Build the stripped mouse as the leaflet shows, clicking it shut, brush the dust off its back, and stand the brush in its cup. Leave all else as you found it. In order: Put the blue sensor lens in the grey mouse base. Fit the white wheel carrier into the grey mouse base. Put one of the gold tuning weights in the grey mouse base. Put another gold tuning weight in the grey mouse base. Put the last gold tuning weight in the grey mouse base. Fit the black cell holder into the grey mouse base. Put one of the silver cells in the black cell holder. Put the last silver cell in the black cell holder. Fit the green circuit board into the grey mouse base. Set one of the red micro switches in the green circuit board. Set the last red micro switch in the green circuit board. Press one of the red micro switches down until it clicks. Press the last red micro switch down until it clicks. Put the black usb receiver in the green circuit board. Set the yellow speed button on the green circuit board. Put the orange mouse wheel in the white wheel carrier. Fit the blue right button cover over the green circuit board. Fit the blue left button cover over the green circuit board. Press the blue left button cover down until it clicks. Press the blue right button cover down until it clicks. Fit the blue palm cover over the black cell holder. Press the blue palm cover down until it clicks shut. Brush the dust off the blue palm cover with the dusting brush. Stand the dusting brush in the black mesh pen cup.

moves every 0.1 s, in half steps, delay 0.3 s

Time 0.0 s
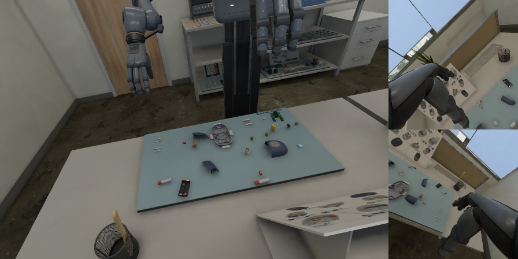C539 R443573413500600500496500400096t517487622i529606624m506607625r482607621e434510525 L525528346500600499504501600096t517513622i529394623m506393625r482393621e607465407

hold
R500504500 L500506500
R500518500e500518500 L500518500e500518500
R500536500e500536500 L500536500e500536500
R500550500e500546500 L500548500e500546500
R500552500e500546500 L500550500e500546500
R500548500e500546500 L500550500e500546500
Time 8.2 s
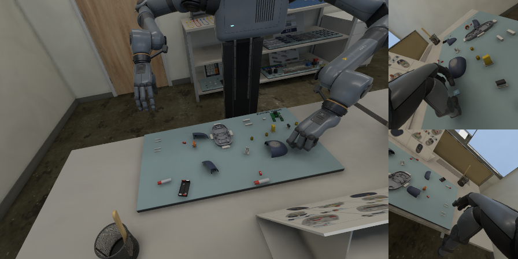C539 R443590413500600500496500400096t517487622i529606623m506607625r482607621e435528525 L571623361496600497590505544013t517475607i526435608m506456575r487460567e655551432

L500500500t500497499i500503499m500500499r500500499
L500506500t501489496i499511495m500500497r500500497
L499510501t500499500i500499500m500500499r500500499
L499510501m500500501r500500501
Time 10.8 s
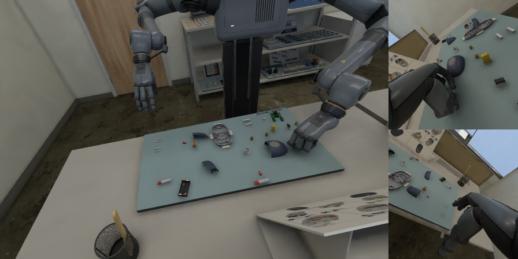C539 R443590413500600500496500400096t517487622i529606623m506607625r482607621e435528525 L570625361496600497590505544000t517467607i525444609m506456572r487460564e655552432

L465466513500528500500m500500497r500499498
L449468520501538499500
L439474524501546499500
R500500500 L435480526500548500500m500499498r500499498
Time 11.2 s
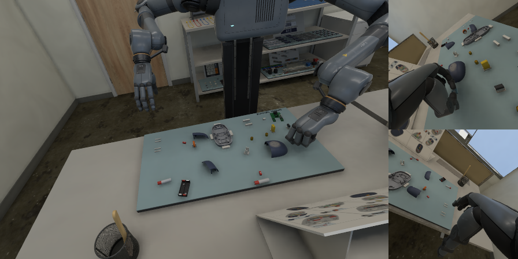C539 R443590413500600500496500400096t517487622i529606623m506607625r482607621e435528525 L568619362495600497593505537000t517467608i525444609m506456569r487460561e655550431

L434484527500550500500
L437488527500550500500
L435490526500550500500
L435492526500550500500
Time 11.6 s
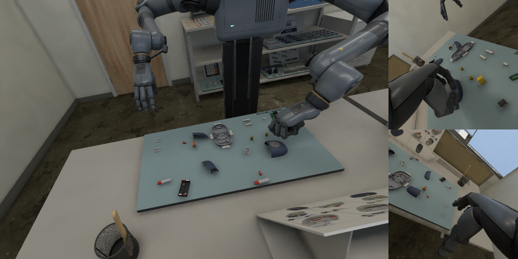C539 R443590412500600500496500400096t517487622i529606623m506607625r482607621e435528525 L555614367495600499600505504000t517467608i525444609m506455566r487458559e649548423

L434494527501550499500
L434496527501548499500
L434498527500548500500
L435502526500548500500e414494474
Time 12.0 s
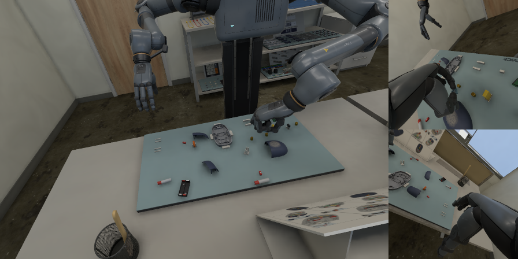C539 R443590413500600500496500400096t517487622i529606624m506607625r482607621e435528525 L541612373496600501594504467000t517467608i525444609m506455565r487458558e636549415

L435504526500550500500
L435504526500550500500
L434510527500548500500
L437514527500548500500
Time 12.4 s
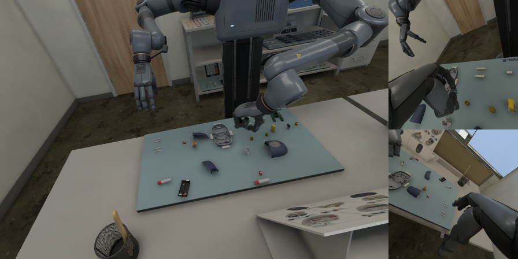C539 R443590413500600500496500400096t517487622i529606623m506607625r482607621e435528525 L526612379497600503576504436000t517467608i525444609m506455565r487458558e618550408

L439520524499546499500
L445526522499540499500
L463530517500528500500e412484523
L483530509499514501500e448484513
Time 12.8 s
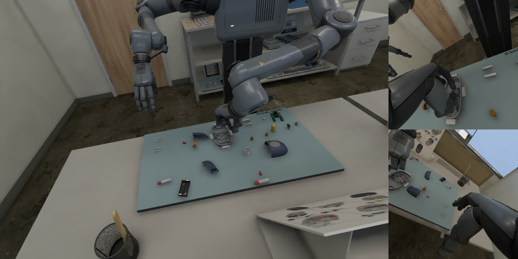C539 R443590413500600500496500400096t517487622i529606623m506607625r482607621e435527525 L512615384498600504548505412000t517467608i525444609m506455565r487458558e596548407

L494520500e473488504
L500512500e486494500
L501506499500500500500e494494500
Le496494499
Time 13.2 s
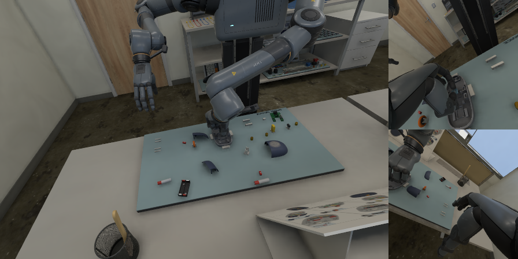C539 R442590413500600500496500400096t517487622i529606623m506607625r482607621e435527525 L505621387499600504532504405000t517467608i525444609m506455565r487458558e577546411

hold
hold
hold
L501500499500502500500
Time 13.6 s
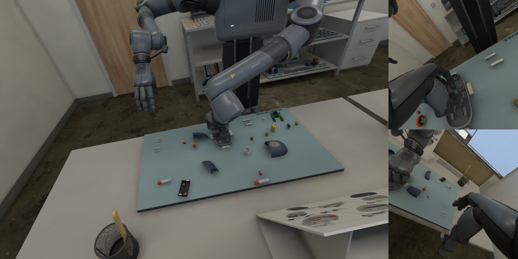C539 R443590413500600500496500400096t517487622i529606623m506607625r482607621e435527525 L505622387499600504532504405000t517467608i525444609m506455565r487458558e575544411

L503502497500504500500
L500504497
L500504497
L500504500
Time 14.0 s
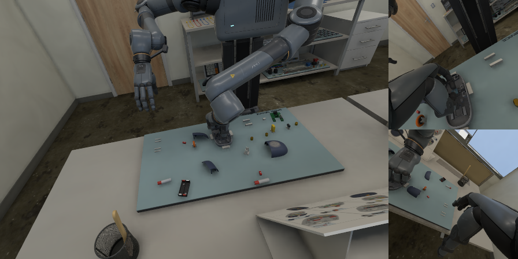C539 R443590413500600500496500400096t517487622i529606624m506607625r482607621e435527525 L506622387499600504531504405000t517467608i525444609m506455565r487458558e574544411

hold
L499502501
L499502501
hold
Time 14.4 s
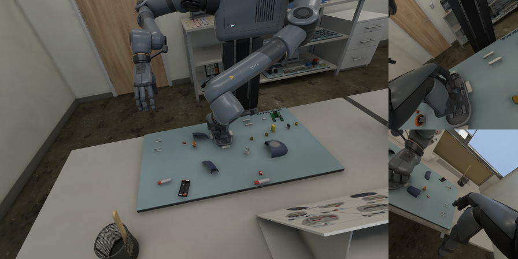C539 R443590413500600500496500400096t517487622i529606623m506607625r482607621e435527525 L506623387499600504530504405000t517467608i525444609m506455565r487458558e572544412

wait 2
Lt501498499i500502499
Lt500499500i500501500
Lt500501500i500499500
Lt500502500i500498500
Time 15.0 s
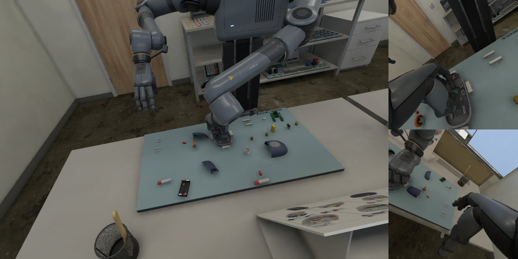C539 R443590413500600500496500400096t517487622i529606623m506607625r482607621e435527525 L505623387499600504530504405000t517467608i525444609m506455565r487458558e572544412

Lt500503500i500497500
Lt500507500i501492500m500501504r500501503
Lt500505500i501492500m500501506r500501505
Lt500503500m500501507r500502506
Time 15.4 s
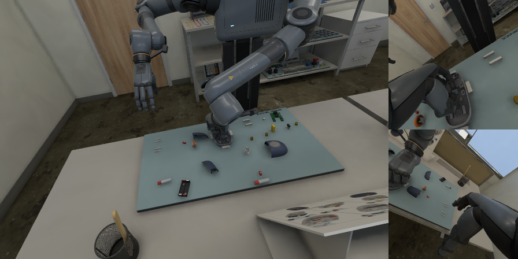C539 R443590413500600500496500400096t517487622i529606623m506607625r482607621e435527525 L505623387499600504530504405001t517467608i525444609m506455565r487458558e572544412

Lm500500505r500501506
Lm500500504
L503492497500498500500
L506476494500494500500
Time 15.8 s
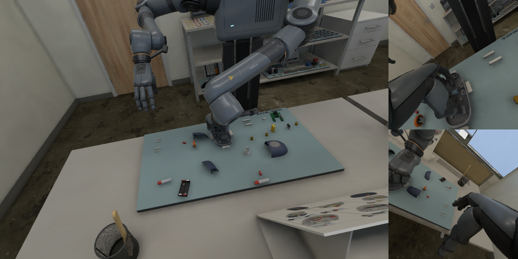C539 R443590413500600500496500400096t517487622i529606624m506607625r482607621e435527525 L505623387499600504530504405010t517473608i526435609m506456571r487459562e572544412

L513464484500482500500
L522464469500464500500r500500501
L529474459501450501500
L534482455503446500500e582490477
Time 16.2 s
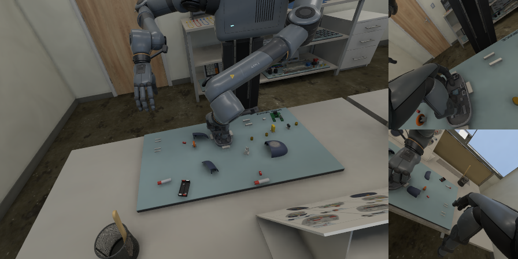C539 R442590413500600500496500400096t517487622i529606623m506607625r482607621e435527525 L506621386499600504532504405011t517473608i526435609m506456574r487460566e575544411

L535486453503444500500
L534490452500444500500
L532496453500444500500
L532500453500444500500
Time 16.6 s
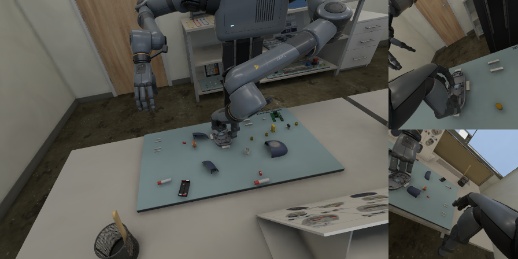C539 R443590412500600500496500400096t517487622i529606623m506607625r482607621e435527525 L512615378498600504560504420011t517473608i526435609m506456575r487460567e592542405

L532504453500444500500
L532508456500446500500e552494501
L528516463501456501500e540494503
L518520473500468503500
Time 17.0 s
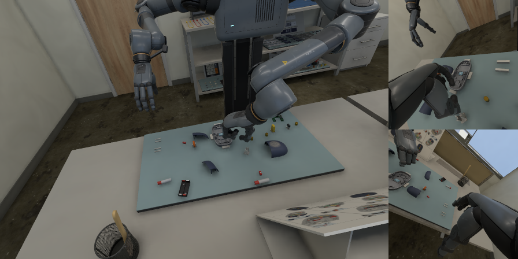C539 R443590413500600500496500400096t517487622i529606623m506607625r482607621e435527525 L519614368497600503588504452011t517473608i526435609m506456575r487460567e607541403

L510520487500482500500
L503514494
L501510499
hold
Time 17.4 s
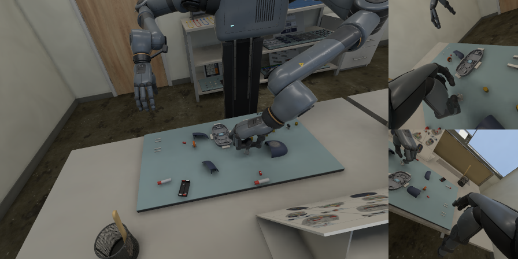C539 R443590413500600500496500400096t517487622i529606623m506607625r482607621e435528525 L524617360495600502598505483011t517473608i526435609m506456575r487460567e615541404

L500502500
hold
hold
hold
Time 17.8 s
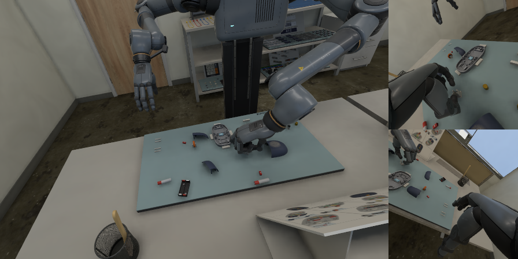C539 R443590413500600500496500400096t517487622i529606624m506607625r482607621e435527525 L525619359496600502599505486011t517473608i526435609m506456575r487460567e615541404

L499508501499498501500
L499514501
L499514501
L500508500
hold
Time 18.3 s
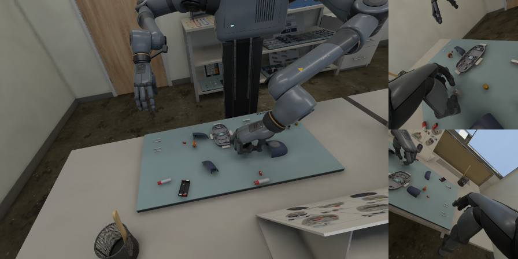C539 R443590413500600500496500400096t517487622i529606624m506607625r482607621e435527525 L525620359495600501599505487011t517473608i526435609m506456575r487460567e615542404

hold
L500500500
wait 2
Lt500495500i499505500
hold
Li500505500
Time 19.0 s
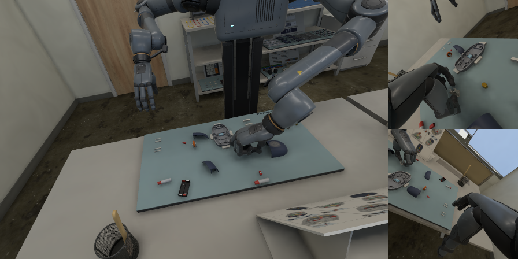C539 R443590413500600500496500400096t517487622i529606624m506607625r482607621e435527525 L525622359495600501599505487011t517473608i526435609m506456575r487460567e615543405

Li500505500
Li500505500
Lt500499500i500505500
Lt500497500i500505500
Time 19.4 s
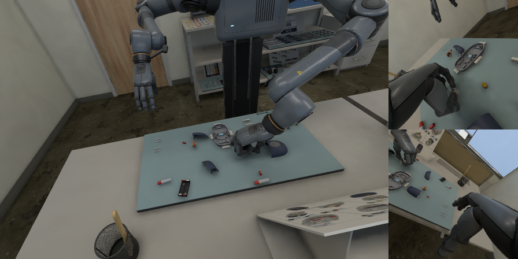C539 R443590413500600500496500400096t517487622i529606623m506607625r482607621e435527525 L525622359495600501599505487004t517468608i525440609m506456575r487460567e615543405

Lt500496500i500505500
Lt500495500i500505500
Lt500499499i500502499
Lt501497498i500503497m500500498r500500498
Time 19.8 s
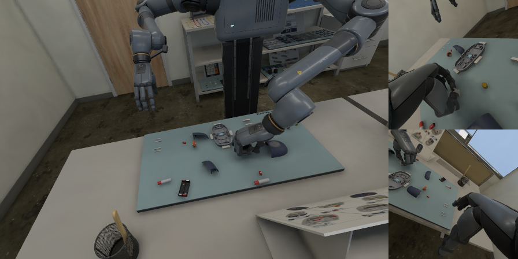C539 R443590413500600500496500400096t517487622i529606623m506607625r482607621e435527525 L525622359495600501599505487000t517466608i525446609m506456575r487460567e615543405

Lt501497497m500500497r500500497
L500496500t501495498i500505498
L500488500m500500497r500500497
L497482503500504500500m500500497r500500497
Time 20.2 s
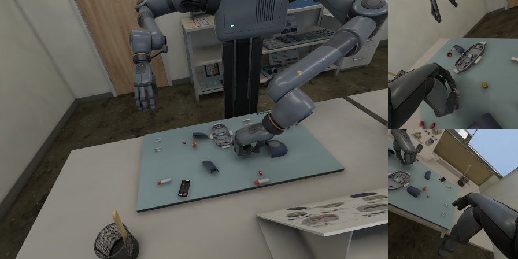C539 R443590413500600500496500400096t517487622i529606623m506607625r482607621e435527525 L525622359495600501599505487000t517466608i524447609m506456574r487460566e615543405

L490482510500514500500
L480486520500528500500i500504497m500500497r500500497
L472488528500540500500
L466490534500550500500m500500497r500499498
